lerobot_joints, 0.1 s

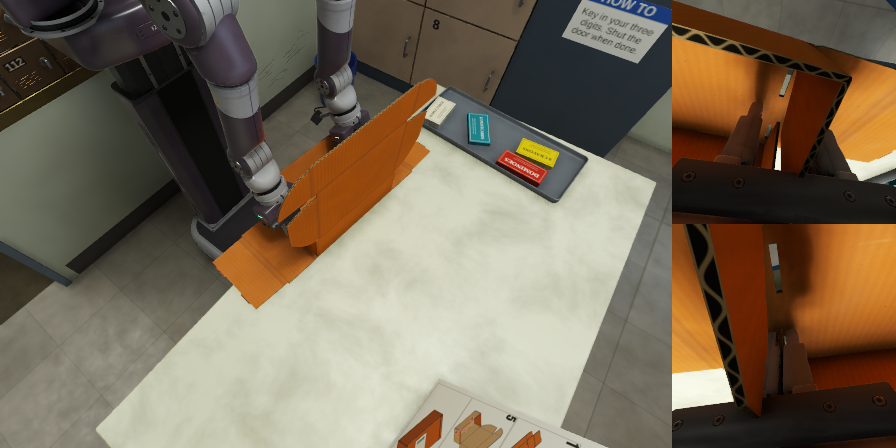R joints -11 71 33 81 12 -30 2, 455 -135 821, 43 -2 -90, 5 100 0, 7. L joints -12 67 39 79 9 -29 2, 448 122 826, 42 -1 -91, 3 100 0, 43. Torso joints 891. Base. Camera 758 -379 1519, -32 39 -86, 79 61 -1
{"right_j1.pos": -11.1, "right_j2.pos": 70.6, "right_j3.pos": 33.4, "right_j4.pos": 80.9, "right_j5.pos": 11.9, "right_j6.pos": -30.2, "right_j7.pos": 2.5, "right_grip.pos": 8, "left_j1.pos": -12.0, "left_j2.pos": 66.7, "left_j3.pos": 39.0, "left_j4.pos": 78.7, "left_j5.pos": 8.8, "left_j6.pos": -28.9, "left_j7.pos": 1.9, "left_grip.pos": 46, "t1.pos": 891.4, "forward.pos": 0.0, "left.pos": 0.0, "turn_left.pos": 0.0}

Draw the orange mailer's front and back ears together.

{"right_j1.pos": -11.7, "right_j2.pos": 71.1, "right_j3.pos": 33.6, "right_j4.pos": 80.6, "right_j5.pos": 12.6, "right_j6.pos": -31.3, "right_j7.pos": 1.8, "right_grip.pos": 7, "left_j1.pos": -12.2, "left_j2.pos": 68.7, "left_j3.pos": 38.9, "left_j4.pos": 76.9, "left_j5.pos": 9.4, "left_j6.pos": -30.4, "left_j7.pos": 1.6, "left_grip.pos": 44, "t1.pos": 890.2, "forward.pos": 0.1, "left.pos": -0.2, "turn_left.pos": 0.0}
